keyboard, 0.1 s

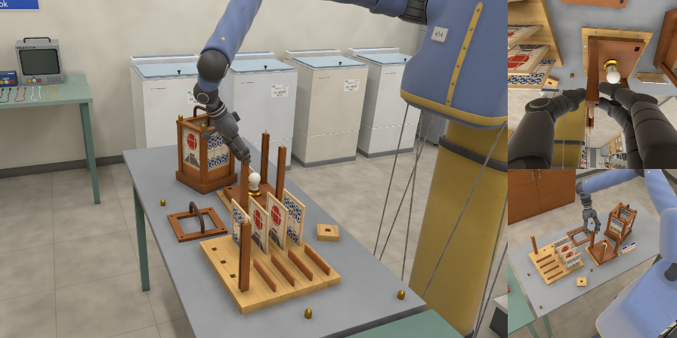R -12 585 1371, 46 86 20, -39 0 92, 16, tips 0 -20 176, 15 19 177, -15 18 178. Base. Camera 1620, 2 42 91, 100 -4 0

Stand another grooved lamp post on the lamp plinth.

> thumb 0 -14 6 index 0 11 4 middle 0 12 4
